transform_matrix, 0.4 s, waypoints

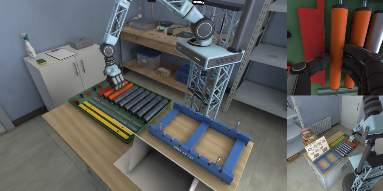R 677 -83 40, -6 10 -99, -47 87 12, 28, tips 0 -22 173, 30 29 177, 0 29 177, -30 29 177. Base. Camera 860 930 715, -30 -74 -60, -93 38 0
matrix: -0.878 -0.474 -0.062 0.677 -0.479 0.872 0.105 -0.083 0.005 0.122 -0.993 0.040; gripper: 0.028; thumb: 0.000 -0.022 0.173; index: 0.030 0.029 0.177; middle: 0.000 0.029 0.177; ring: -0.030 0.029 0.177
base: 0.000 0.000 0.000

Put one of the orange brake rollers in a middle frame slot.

matrix: -0.878 -0.474 -0.060 0.678 -0.478 0.873 0.098 -0.085 0.006 0.114 -0.993 0.037; gripper: 0.010; thumb: 0.000 -0.001 0.165; index: 0.030 0.012 0.173; middle: 0.000 0.012 0.173; ring: -0.030 0.012 0.173
